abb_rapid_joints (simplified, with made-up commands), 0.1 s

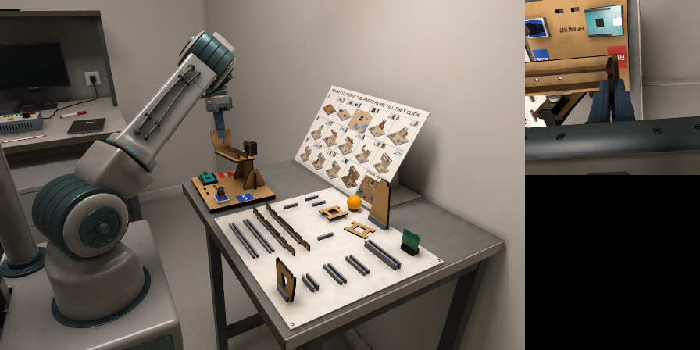R joints -27 55 54 65 -46 90 -103, 449 459 1016, 0 -20 -98, 2 98 -20, 5. Torso joints 526. Base. Camera 123 -554 1370, 38 82 -43, 90 -43 -1
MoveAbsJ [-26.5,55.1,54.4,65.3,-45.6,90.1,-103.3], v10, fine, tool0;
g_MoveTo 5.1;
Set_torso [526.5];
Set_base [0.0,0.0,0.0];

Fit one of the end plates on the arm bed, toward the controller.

MoveAbsJ [-26.2,55.2,54.2,66.2,-45.7,89.3,-103.0], v40, fine, tool0;
g_MoveTo 0.0;
Set_base [0.1,0.0,0.0];
